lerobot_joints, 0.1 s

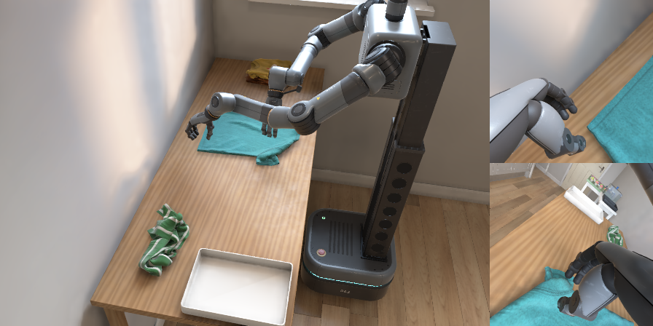R joints 43 33 -70 109 55 -52 -6, 426 93 114, -1 0 -100, 10 99 0, 32, tips 17 22 124, 26 71 125, 6 71 125, -15 71 121. L joints 48 34 -60 67 37 -46 40, 717 150 93, -1 2 -100, -98 19 1, 38, tips 17 -19 124, 26 -74 125, 6 -74 125, -15 -74 121. Torso joints 815. Base. Camera 292 1527 1208, 13 -74 -66, -98 -18 1
{"right_j1.pos": 43.4, "right_j2.pos": 33.3, "right_j3.pos": -70.1, "right_j4.pos": 109.5, "right_j5.pos": 55.0, "right_j6.pos": -52.3, "right_j7.pos": -5.7, "right_grip.pos": 33, "right_thumb_x.pos": 17.1, "right_thumb_y.pos": 22.4, "right_thumb_z.pos": 123.6, "right_index_x.pos": 25.7, "right_index_y.pos": 70.5, "right_index_z.pos": 124.8, "right_middle_x.pos": 5.6, "right_middle_y.pos": 70.8, "right_middle_z.pos": 124.5, "right_ring_x.pos": -14.8, "right_ring_y.pos": 71.2, "right_ring_z.pos": 120.7, "left_j1.pos": 48.3, "left_j2.pos": 33.7, "left_j3.pos": -59.9, "left_j4.pos": 67.1, "left_j5.pos": 37.3, "left_j6.pos": -45.6, "left_j7.pos": 39.9, "left_grip.pos": 40, "left_thumb_x.pos": 16.9, "left_thumb_y.pos": -19.5, "left_thumb_z.pos": 123.8, "left_index_x.pos": 26.0, "left_index_y.pos": -74.1, "left_index_z.pos": 124.9, "left_middle_x.pos": 5.6, "left_middle_y.pos": -73.8, "left_middle_z.pos": 124.6, "left_ring_x.pos": -15.0, "left_ring_y.pos": -74.0, "left_ring_z.pos": 120.9, "t1.pos": 814.7, "forward.pos": 0.0, "left.pos": 0.0, "turn_left.pos": 0.0}

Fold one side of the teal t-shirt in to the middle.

{"right_j1.pos": 45.2, "right_j2.pos": 27.1, "right_j3.pos": -72.6, "right_j4.pos": 103.0, "right_j5.pos": 56.4, "right_j6.pos": -51.0, "right_j7.pos": -9.5, "right_grip.pos": 32, "right_thumb_x.pos": 17.0, "right_thumb_y.pos": 23.4, "right_thumb_z.pos": 123.6, "right_index_x.pos": 25.8, "right_index_y.pos": 70.2, "right_index_z.pos": 124.8, "right_middle_x.pos": 5.6, "right_middle_y.pos": 70.8, "right_middle_z.pos": 124.5, "right_ring_x.pos": -14.8, "right_ring_y.pos": 70.4, "right_ring_z.pos": 120.8, "left_j1.pos": 49.1, "left_j2.pos": 29.6, "left_j3.pos": -60.8, "left_j4.pos": 59.9, "left_j5.pos": 36.6, "left_j6.pos": -42.3, "left_j7.pos": 39.4, "left_grip.pos": 40, "left_thumb_x.pos": 16.7, "left_thumb_y.pos": -19.0, "left_thumb_z.pos": 123.7, "left_index_x.pos": 26.1, "left_index_y.pos": -73.7, "left_index_z.pos": 125.0, "left_middle_x.pos": 5.6, "left_middle_y.pos": -74.5, "left_middle_z.pos": 124.7, "left_ring_x.pos": -15.1, "left_ring_y.pos": -73.8, "left_ring_z.pos": 120.9, "t1.pos": 814.7, "forward.pos": 0.1, "left.pos": 0.0, "turn_left.pos": 0.0}
